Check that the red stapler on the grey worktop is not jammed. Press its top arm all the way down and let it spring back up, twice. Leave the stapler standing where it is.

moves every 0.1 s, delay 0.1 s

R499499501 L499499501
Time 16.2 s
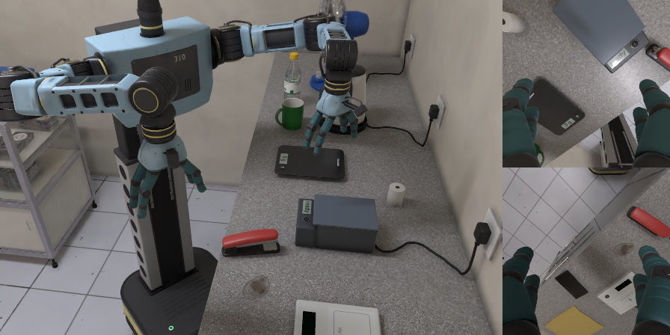C535 R458638422500600500580500560112t519434631i519566631m481566631r481434631e386596447 L549649492500600500420500440112t519566631i519434631m481434631r481566631e548606568

Lt500493503i500504502m500504502r500496502
Lt500467509i500512505m500512505r500488505
Lt500439506i500540509m500540509r500460509
Lt500420492i500547508m500547508r500453508
Lt500426477i500544504m500544504r500456504
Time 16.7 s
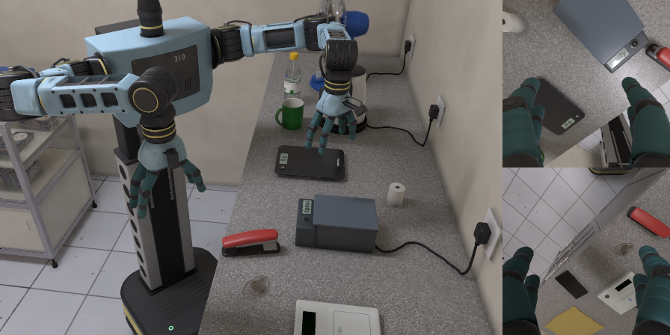C535 R458638422500600500580500560112t519434631i519566631m481566631r481434631e386596447 L549649492500600500420500440076t519537640i519446636m481446636r481554636e548606568

Lt500455479
Li500506500m500509499r500491499
R499500501 Lt499485488i500514499m500497500r500502500
Lt495495495i500516495m500501495r500496495
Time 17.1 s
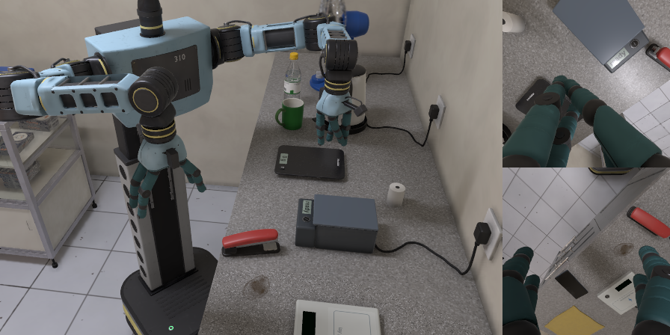C535 R458638422500600500580500560112t519434631i519566631m481566631r481434631e386596447 L549649492500600500420500440000t519481629i519470641m481486640r481514640e548606568

Lt489509501i500517483m500503483r500498482
Lt487518503i500519469m500504469r500496470
Lt489516502i500511468m500501471r500501469
Li500507478m500498480r500503478
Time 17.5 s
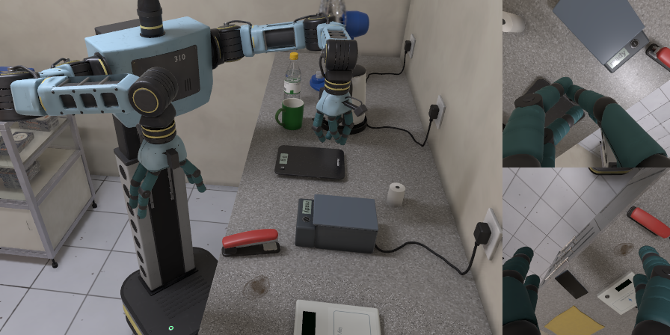C535 R458638422500600500580500560112t519434631i519566631m481566631r481434631e386596447 L549649492500600500420500440000t507492631i519484625m481490622r481510622e548606568

Lt495506500i500499488m500497489r500503492
L499500501t497501499i500499495r500503497
Lm500499497r500501498
L493502496t499499500i500500498
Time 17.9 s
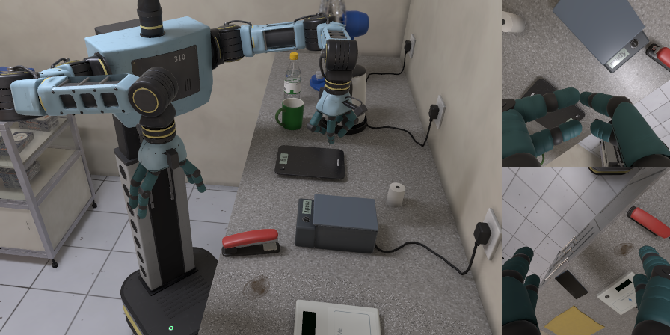C535 R458638422500600500580500560112t519434631i519566631m481566631r481434631e386596447 L549649492500600500420500440000t502500631i519486608m481487607r481513608e548606568

L483506487t499499500i500501498
L470511476
L459516466t499501501i500501499
L452520461
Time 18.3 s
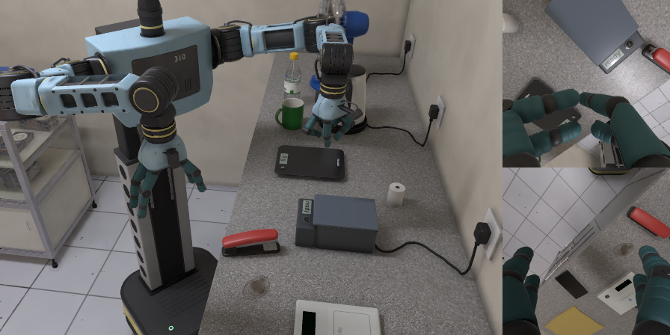C535 R458638423500600500580500560112t519434631i519566631m481566631r481434631e386596447 L544651487500600500420500440000t502499631i519487606m481487606r481513606e546606561

L450522459
L449524459
L450527459
L451530460
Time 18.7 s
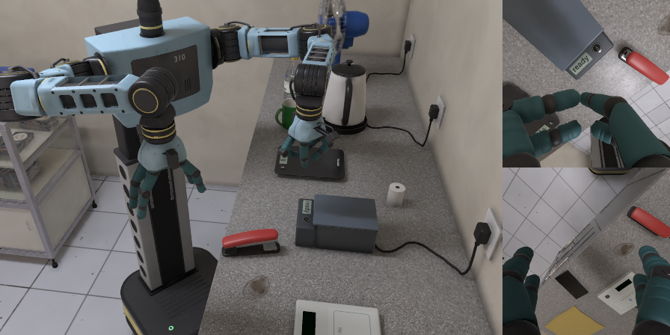C535 R458638422500600500580500560112t519434631i519566631m481566631r481434631e386596447 L530658474500600501420501440000t501500632i519487606m481487606r481513606e542608550

L453534462
L459537467
L467538473
L477535482
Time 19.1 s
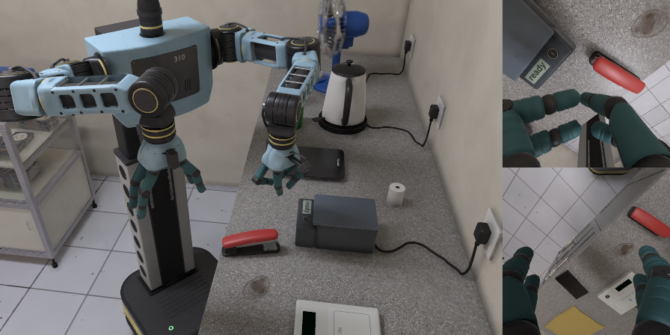C535 R458638422500600500580500560112t519434631i519566631m481566631r481434631e386596447 L513670460500600501420501440000t501500632i519487606m481487606r481513606e530614533

L486529490
L494520496
L498512500
hold
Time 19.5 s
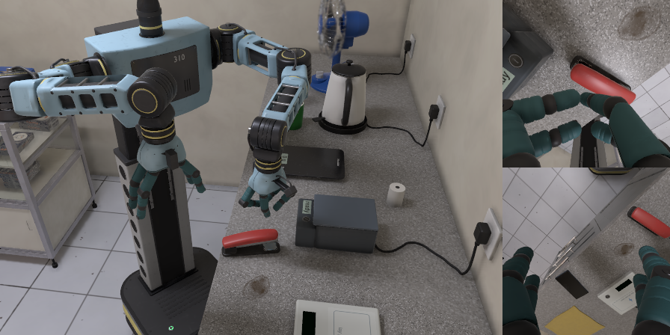C535 R458638422500600500580500560112t519434631i519566631m481566631r481434631e386596447 L508680455500600501420500440000t501500632i519487606m481487606r481513606e527618530

hold
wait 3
L500499502
L500498503
hold
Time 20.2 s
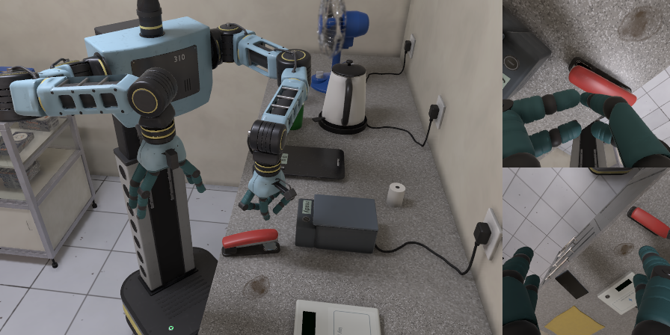C535 R458638422500600500580500560112t519434631i519566631m481566631r481434631e386596447 L508681455500600500420500440000t501500632i519487606m481487606r481513606e527618530

hold
hold
L501501502
L501511502
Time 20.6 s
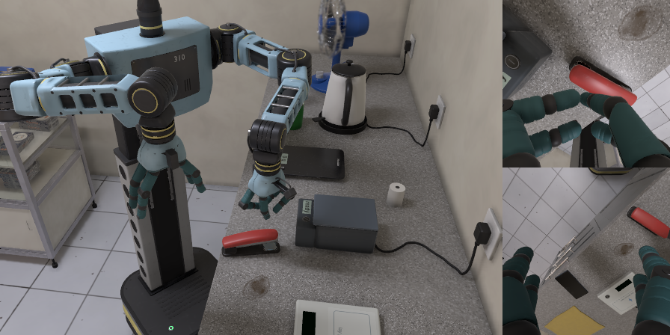C535 R458638422500600500580500560112t519434631i519566631m481566631r481434631e386596447 L508680456500600500420500440000t501500632i519487606m481487606r481513606e527618530

L502522501
L502530501499500500500
L501531501
L501529502
